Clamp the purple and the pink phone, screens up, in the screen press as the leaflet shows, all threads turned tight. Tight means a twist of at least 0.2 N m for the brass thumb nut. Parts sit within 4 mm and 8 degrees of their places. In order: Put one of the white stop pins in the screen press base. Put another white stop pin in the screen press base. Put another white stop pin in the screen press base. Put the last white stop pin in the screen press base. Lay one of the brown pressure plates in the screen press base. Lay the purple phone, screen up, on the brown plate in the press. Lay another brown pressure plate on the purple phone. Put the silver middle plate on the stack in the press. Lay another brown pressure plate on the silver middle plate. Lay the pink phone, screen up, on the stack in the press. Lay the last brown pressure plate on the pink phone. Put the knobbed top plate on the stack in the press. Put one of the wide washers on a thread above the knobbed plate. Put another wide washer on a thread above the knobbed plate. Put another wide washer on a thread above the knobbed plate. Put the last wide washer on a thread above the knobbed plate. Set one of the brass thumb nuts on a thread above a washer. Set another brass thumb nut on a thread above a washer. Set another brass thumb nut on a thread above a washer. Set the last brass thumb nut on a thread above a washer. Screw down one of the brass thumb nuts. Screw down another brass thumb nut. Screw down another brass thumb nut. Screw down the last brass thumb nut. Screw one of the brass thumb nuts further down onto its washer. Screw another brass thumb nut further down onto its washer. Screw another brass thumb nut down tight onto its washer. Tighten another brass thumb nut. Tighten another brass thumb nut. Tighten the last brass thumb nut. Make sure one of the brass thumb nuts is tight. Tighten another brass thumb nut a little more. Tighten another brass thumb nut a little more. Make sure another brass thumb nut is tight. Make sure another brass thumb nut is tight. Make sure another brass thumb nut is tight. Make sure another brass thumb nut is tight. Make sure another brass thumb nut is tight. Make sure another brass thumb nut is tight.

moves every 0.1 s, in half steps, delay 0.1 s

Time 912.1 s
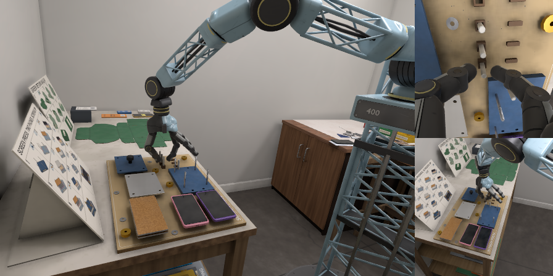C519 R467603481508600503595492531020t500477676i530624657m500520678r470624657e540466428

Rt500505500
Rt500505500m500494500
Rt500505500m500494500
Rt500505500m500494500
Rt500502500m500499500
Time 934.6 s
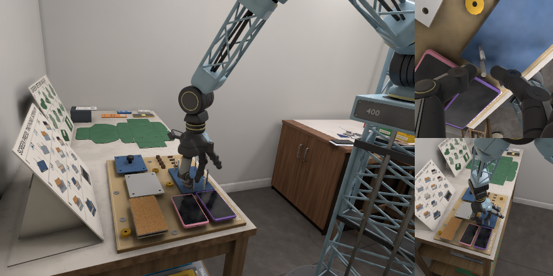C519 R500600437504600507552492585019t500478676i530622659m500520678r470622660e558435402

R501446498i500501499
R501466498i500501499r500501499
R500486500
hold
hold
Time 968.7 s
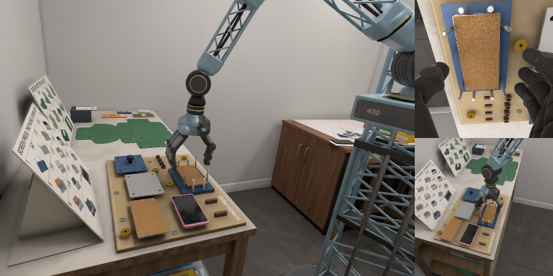C519 R494592456498600499402498479112t500432676i530567679m500567679r470567679e558426455

R472490487500564500500t500497499e491504458
R472490487500566500500e491506453
R470490485500566500500e490508450
R469492487500566500500t500499500e490510450
R469492487502566501500e492512448
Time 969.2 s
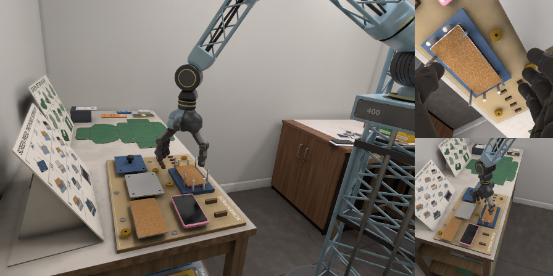C519 R487590453498600500405498532119t500428676i530570678m500570678r470570678e556427446

R472492487500566500500
R470496485500566500500
R472500487501566498500
R470504485503566500500
R470504485502566501500
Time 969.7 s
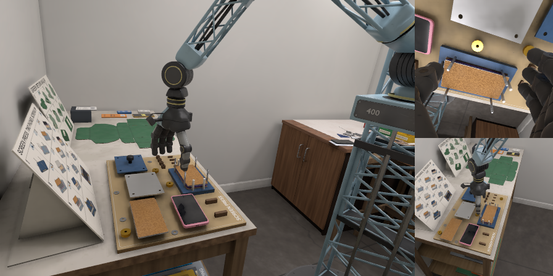C519 R479589450499600501443499582120t500427676i530570678m500570678r470570678e553432433

R472504487500566500500
R469504490500566500500
R469508487502566501500
R470514485502566501500
R472518487500566500500
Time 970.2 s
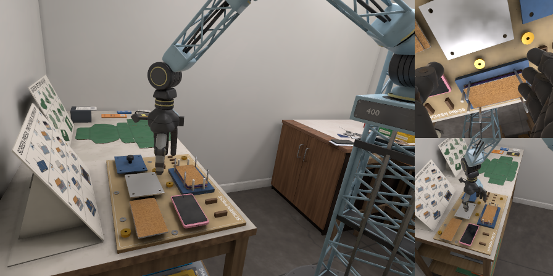C519 R470590446501600502508498600120t500427676i530570678m500570678r470570678e549442419

R471522488500566500500
R471524488502566501500
R470526485500566503500
R469524487500566503500
R471524488500564500500
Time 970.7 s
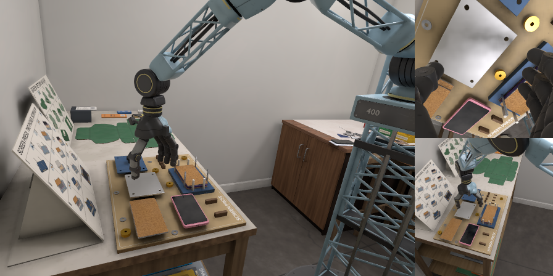C519 R462597442502600502565498576120t500427676i530570678m500570678r470570678e546456411

R474524488500560500500
R479520490500548500500
R487512494499534502500
R491506498500520503500
hold
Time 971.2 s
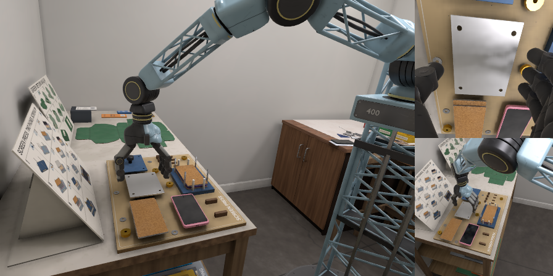C519 R457601440503600501591497541120t500427676i530570678m500570678r470570678e544465408

R500498497500500500500
hold
hold
R502512501500498500500
R502524501
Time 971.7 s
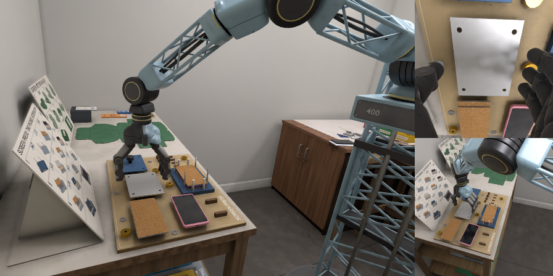C519 R456602440502600501592498539120t500427676i530570678m500570678r470570678e543466408

R502532501
R500530500
R500524500
R500516500
R502508501
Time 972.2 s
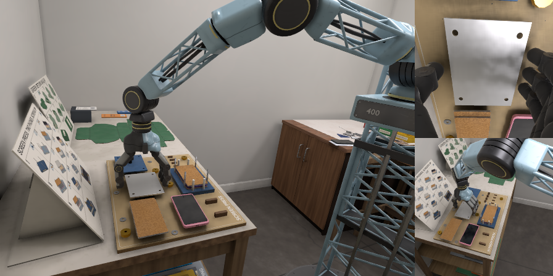C519 R456609440502600501592497539120t500427676i530570678m500570678r470570678e542470409

hold
R500500500
hold
Rt500502500i500499500m500499500r500499500
Rt500506500i500496500m500496500r500496500
Rt500509500i500492500m500492500r500492500
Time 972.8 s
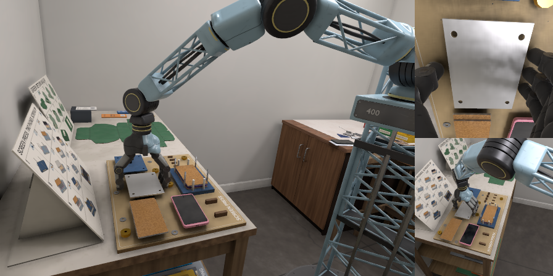C519 R456610440502600501592498539117t500429676i530569678m500569678r470569678e542471409

Rt500511500i500490500m500490500r500490500
Rt500509500i500489500m500489500r500489500
Rt500501500i500497500m500497500r500503500
Rt500500501i500499500m500499500r500499500
Rt500506501i500498500m500498500r500498500
R500498500t500512501i500496500m500496500r500493500
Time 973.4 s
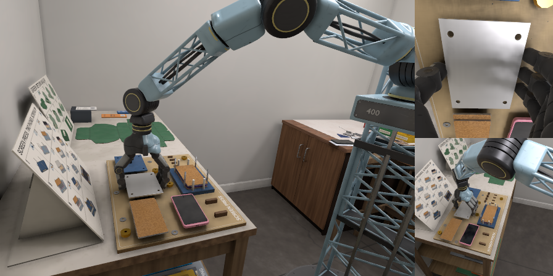C519 R456610440502600501592498539105t500433676i530562678m500562678r470563678e542471409

R500486500
R502472501t500514500i500492500m500492500r500491500
R512454505m500491500
R523444509i500491500r500491500
R538444517i500492500
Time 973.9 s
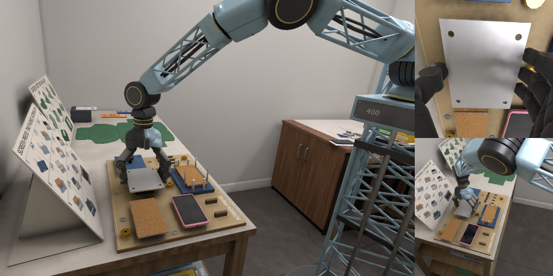C519 R459601441502600501592498539103t500435676i530561678m500561678r470561678e544463408

R552450526
R566456533
R578458538
R588468541
R593476542
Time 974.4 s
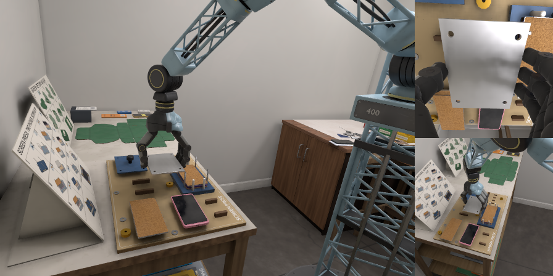C519 R477590450501600500592499539103t500435676i530561678m500561678r470561678e551443409

R588484541
R577488537
R557498525
R538506517
R518518510
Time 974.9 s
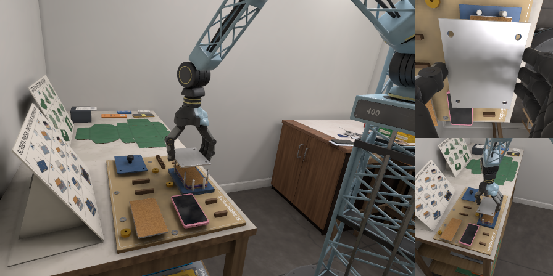C519 R494589458502600500592498539103t500435676i530561678m500561678r470561678e556432413

R506524505
R502518501
hold
hold
R501502498
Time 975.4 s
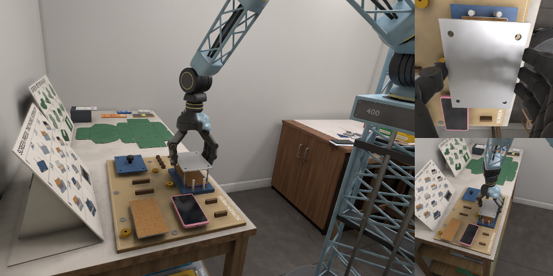C519 R496592459502600501592498539103t500435676i530561678m500561678r470561678e554434415

R500506497
R500508497
R500506500
R500508500
R500508500
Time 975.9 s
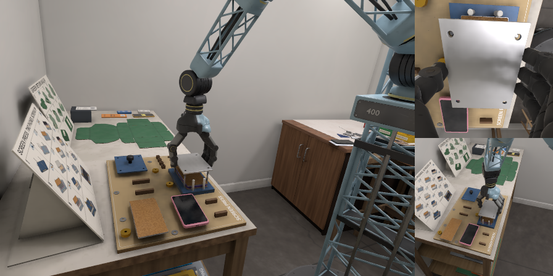C519 R496594459502600501592497539103t500435676i530561678m500561678r470561678e554435415

hold
R501500498
hold
hold
R500510500
R500524500
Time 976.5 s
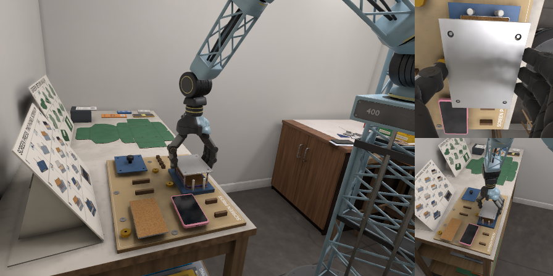C519 R496596458502600501592498539103t500435676i530561678m500561678r470561678e553436415

R500532500
R500532500
R502528501500500503500
R502522501
R500512500
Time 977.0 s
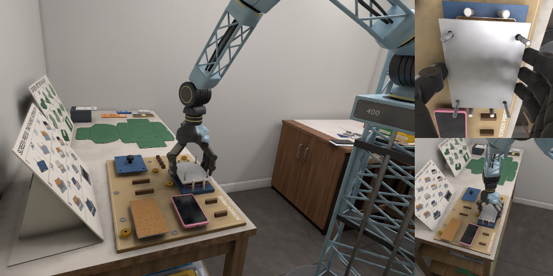C519 R496605458502600501592498539103t500435676i530561678m500561678r470561678e550442417

hold
hold
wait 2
R500500500t500507500i500496500m500496500r500496500
R500502500t500499500i500499500m500499500r500499500
Ri500501500m500501500r500501500
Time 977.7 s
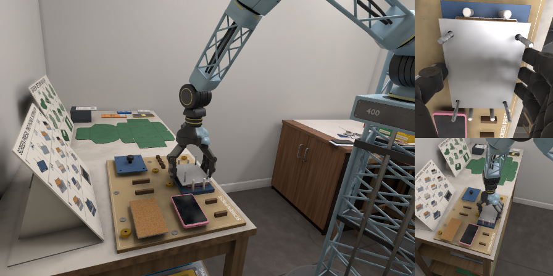C519 R496605458501600501592498539103t500434676i530561678m500561678r470561678e550443417

R500498500i500501500m500501500r500501500
Rt500499500i500501500m500501500r500501500
Ri500501500m500501500r500501500
Rt500495500i500506500m500505500r500505500
Rt500492500i500508500m500508500r500508500
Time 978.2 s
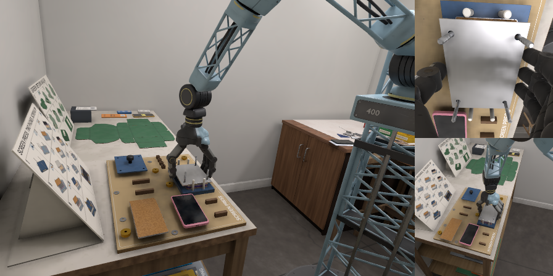C519 R496605458501600501592499539107t500432676i530563678m500563678r470563678e550442417

Rt500495500
Rr500504500
hold
Rt500505500i500499500m500499500r500499500
R500486500t500508500i500495500m500495500r500495500
R500466500t500511500i500492500m500492500r500492500
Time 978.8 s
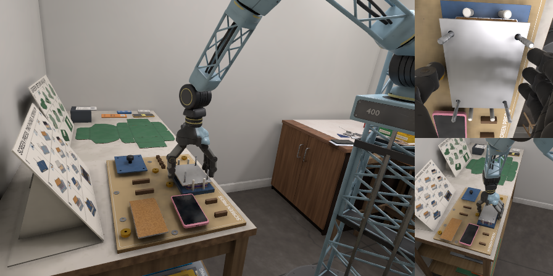C519 R496604458501600501592498539115t500431676i530569678m500569678r470569678e550442417

R500448494t500510500i500490500m500490500r500490500
R498440487i500489500m500489500r500489500
R489444472t500505500i500495500m500495500r500495500
R482458453t500504500i500495500m500495500r500495500
R472476428t500496500i500498500m500498500r500498500
